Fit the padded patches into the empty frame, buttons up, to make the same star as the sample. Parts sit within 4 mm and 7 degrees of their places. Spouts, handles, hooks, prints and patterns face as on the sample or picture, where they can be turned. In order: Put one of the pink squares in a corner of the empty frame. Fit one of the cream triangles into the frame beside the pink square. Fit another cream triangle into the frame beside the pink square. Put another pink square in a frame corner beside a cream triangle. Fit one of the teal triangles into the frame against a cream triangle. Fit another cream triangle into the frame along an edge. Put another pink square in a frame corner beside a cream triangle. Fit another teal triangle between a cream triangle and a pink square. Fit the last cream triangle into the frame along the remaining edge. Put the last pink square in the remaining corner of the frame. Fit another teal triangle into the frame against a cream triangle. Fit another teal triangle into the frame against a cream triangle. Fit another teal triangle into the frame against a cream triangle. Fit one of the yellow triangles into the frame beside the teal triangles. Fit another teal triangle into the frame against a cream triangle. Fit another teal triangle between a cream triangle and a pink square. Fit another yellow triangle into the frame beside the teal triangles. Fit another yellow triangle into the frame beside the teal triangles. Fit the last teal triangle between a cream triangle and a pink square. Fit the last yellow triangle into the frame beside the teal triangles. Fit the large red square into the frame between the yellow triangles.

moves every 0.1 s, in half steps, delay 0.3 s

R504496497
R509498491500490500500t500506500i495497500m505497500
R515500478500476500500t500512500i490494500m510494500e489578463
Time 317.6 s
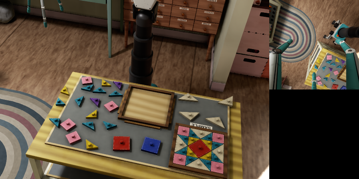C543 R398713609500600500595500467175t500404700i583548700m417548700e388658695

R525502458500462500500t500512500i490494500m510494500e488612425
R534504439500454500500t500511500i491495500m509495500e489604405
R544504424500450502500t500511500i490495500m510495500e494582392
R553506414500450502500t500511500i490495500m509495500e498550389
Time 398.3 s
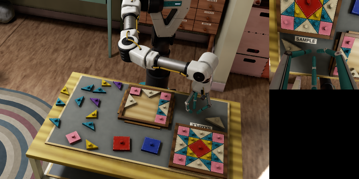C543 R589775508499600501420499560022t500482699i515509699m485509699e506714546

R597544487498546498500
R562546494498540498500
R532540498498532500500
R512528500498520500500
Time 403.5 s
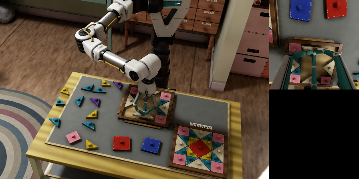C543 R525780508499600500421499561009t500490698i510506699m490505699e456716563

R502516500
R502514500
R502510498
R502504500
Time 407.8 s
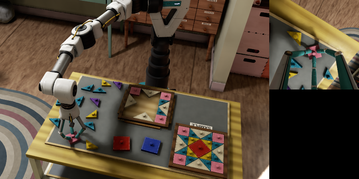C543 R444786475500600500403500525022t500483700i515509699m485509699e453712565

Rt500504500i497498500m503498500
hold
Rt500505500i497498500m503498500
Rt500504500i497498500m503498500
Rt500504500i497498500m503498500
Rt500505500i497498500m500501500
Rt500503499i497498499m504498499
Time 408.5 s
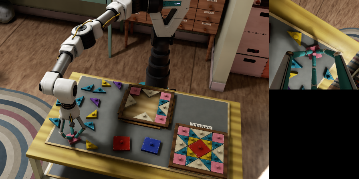C543 R444786475500600500403500525014t500487699i512507699m488507699e453712565

Rt500509496i489493495m512493495
Rt500515494i481489491m520488491
Rt500517493i479488490m522487490
R503492504m521488491
R503482504
R507466507500506500500t500515494
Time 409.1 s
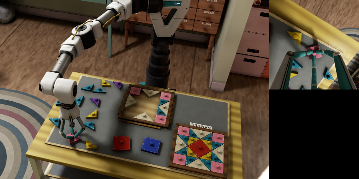C543 R444786475500600500403500525010t500490699i510505699m490506699e453712565

R518448514500516500500
R542440527500526500500
R574440545500530500500
R599452562500534500500
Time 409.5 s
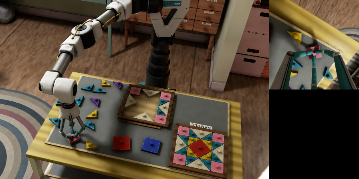C543 R444785475500600500403500526009t500490698i510506698m490506699e453711565

R616466571500534500500
R623480579500534498500
R627490578500534498500
R628494580502536498500
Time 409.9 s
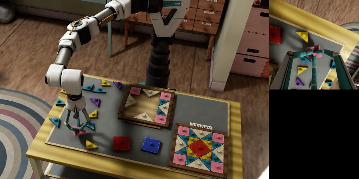C543 R452776480499600500408500540009t500490698i510506698m490506699e446709570

R627494578502536498500i479489491
R627498578502536498500
R625500578502534500500
R623504577502534500500
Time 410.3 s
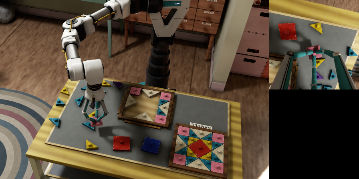C543 R474774493499600499419500558009t500490698i509506698m490506699e440711576

R619510575502534500500
R603518565502536498500
R579522550502536498500e511514491
R551522532500530498500e505508495
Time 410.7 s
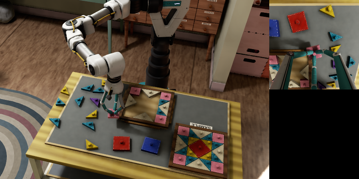C543 R491774503499600499429500571009t500490698i509506698m490506699e440713576

R526520517500520500500
R511516509
hold
Rt500514495i478490491
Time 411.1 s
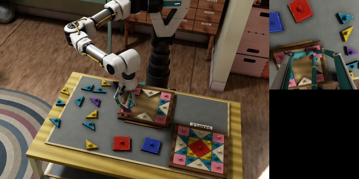C543 R506778512500600500445500584009t500490698i509506698m490506699e442715574

hold
hold
R502506500502498500500
R504516497504496501500
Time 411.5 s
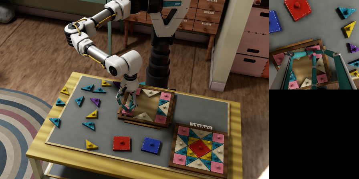C543 R506780513500600500448500585009t500490698i509506698m490506699e443715574

R504524497i480488491m522489490
R504524499502496502500
R502516500
R500510500
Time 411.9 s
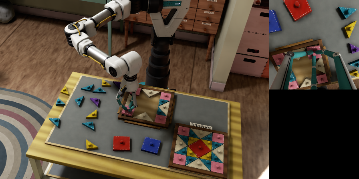C543 R506781513500600501447499585009t500490698i508507698m489505699e443716574

R500504500
hold
hold
hold
